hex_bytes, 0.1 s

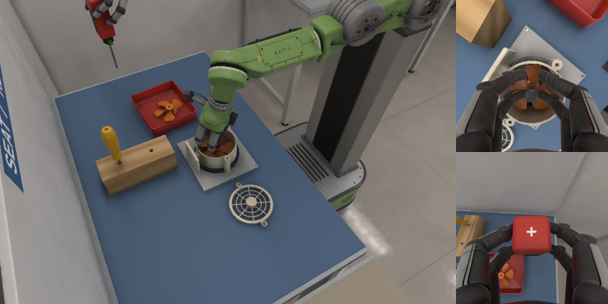R -331 450 808, -59 71 -38, -55 0 84, 35, tips 18 -26 146, 18 25 146, -18 25 146, -18 -26 146. L -43 680 576, -19 98 9, 43 0 90, 15, tips 18 16 147, 18 -15 146, -18 -18 148, -18 18 148. Base. Camera 747, 0 79 62, 100 -1 0

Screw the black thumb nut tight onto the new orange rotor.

800800800800800800D6E8008008008008008008008008008008008007FD82F802767804AA4E1B8008008008008008008008087F3800800800800800800
